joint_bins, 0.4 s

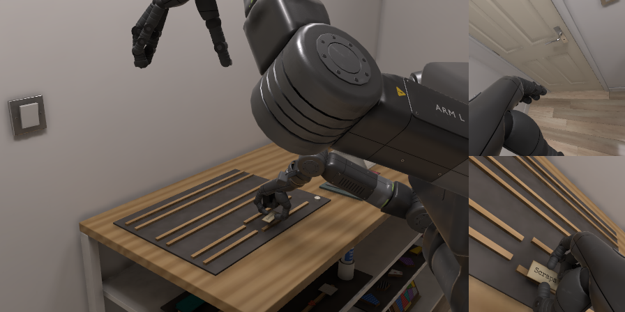R joints -13 17 15 126 2 -83 29, 335 -391 30, 0 -1 -100, 82 -57 1, 11, tips 18 29 106, 18 64 108, 7 44 67, -10 40 59, -21 39 54. L joints 112 22 -61 88 74 -112 59, 467 82 531, 0 0 -100, -100 0 0, 96, tips 15 12 123, 21 -106 124, 4 -106 125, -13 -107 122, -28 -104 102. Torso joints 360. Base. Camera 331 787 646, 8 -93 -35, -100 -9 0

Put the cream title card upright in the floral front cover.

129 130 128 131 130 124 129 0 128 128 128 128 128 128 128 128 127 128 129 127 128 129 127 128 128 128 128 128 128 128 255 128 128 128 128 128 128 128 128 128 128 128 128 128 128 128 128 128 128 128
